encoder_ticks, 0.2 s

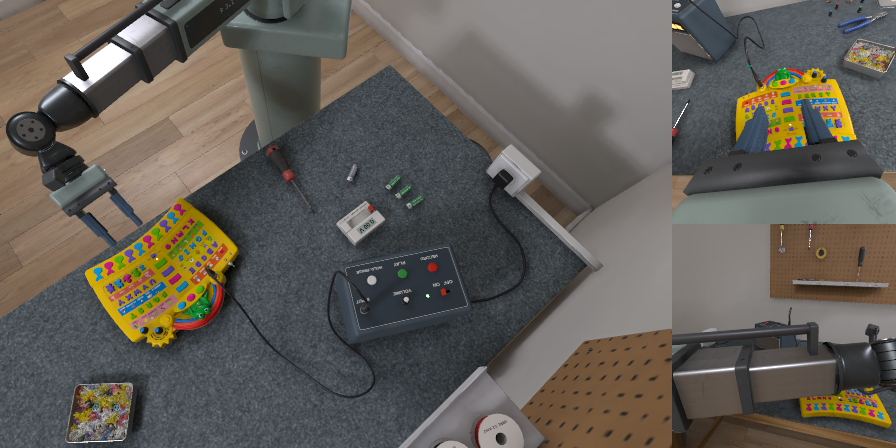R joints 27 95 70 102 54 -82 102, 762 -168 156, 53 62 -57, 76 -65 0, 48. Camera 992 231 900, -36 1 -93, -9 99 5
2356,3132,70,102,2657,1114,3207,48

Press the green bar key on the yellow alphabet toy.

2363,3141,69,102,2663,1104,3211,88
